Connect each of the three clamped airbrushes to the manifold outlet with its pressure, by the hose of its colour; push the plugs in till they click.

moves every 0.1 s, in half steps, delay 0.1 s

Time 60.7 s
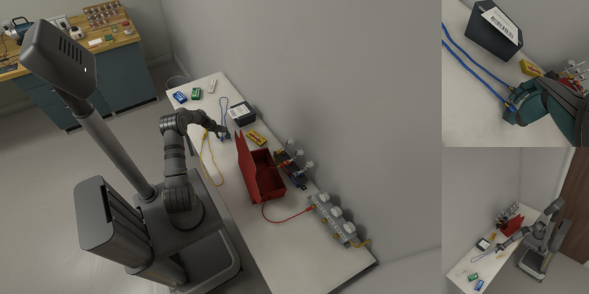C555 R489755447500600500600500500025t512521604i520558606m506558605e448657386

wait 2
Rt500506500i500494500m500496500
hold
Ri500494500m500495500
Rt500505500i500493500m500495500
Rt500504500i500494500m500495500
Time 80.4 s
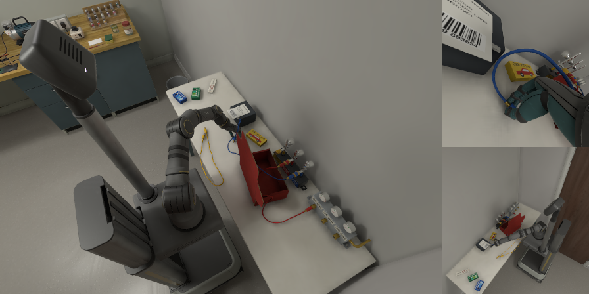C555 R507755447500600499597500475008t513528604i520547605m506549605e452668390

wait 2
R501484498
R503466500
R503438505500498500500
R505414510500496500500
R507392516500494500500
R509378523500494497500
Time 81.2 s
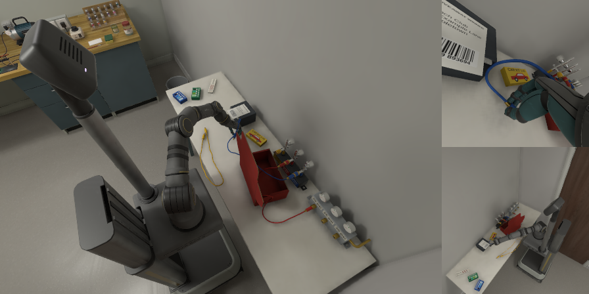C555 R508745448500600499597500477008t513528604i520547605m506549605e452661388

R511372527500492497500
R514370530500490497500
R519370527500490497500
R523370522500488497500
R527372518500486497500
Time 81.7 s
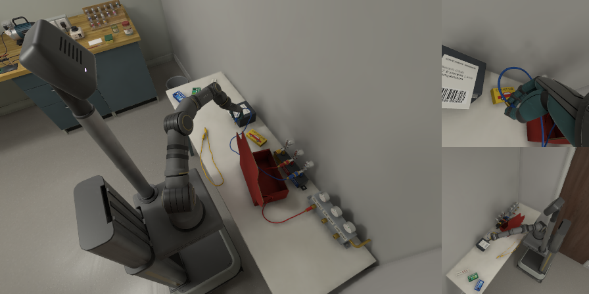C555 R510717454502600499599498483008t513528604i520547605m506549605e455653385

R532372514500484497500
R538372508500484497500
R543372502500482497500
R546374495500480497500
R550376487500478497500
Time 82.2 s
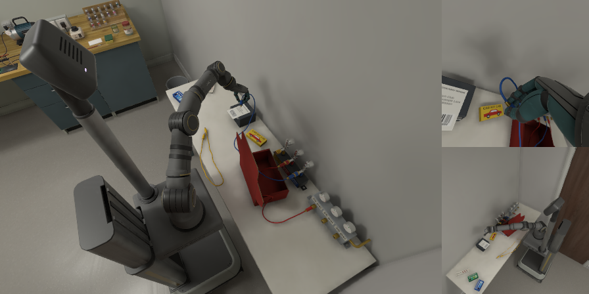C555 R518690457504600499600496495008t513528604i520547605m506549605e462650382

R552380476500476497500
R554386464501474498500
R550400453501474498500
R544416448501476498500
R534440453501480498500
